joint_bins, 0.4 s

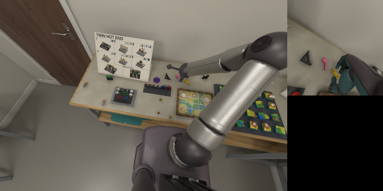R joints 30 49 35 111 65 -35 -70, 562 -42 77, -2 -8 -100, 95 -30 0, 15, tips 17 26 107, 17 68 108, 6 43 74, -10 40 66, -21 39 60. Torso joints 774. Base. Camera 6 162 791, 46 7 -88, 14 -99 0

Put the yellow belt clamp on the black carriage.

124 154 114 101 139 109 148 40 128 128 128 128 128 128 128 128 128 128 128 128 128 128 128 128 128 128 128
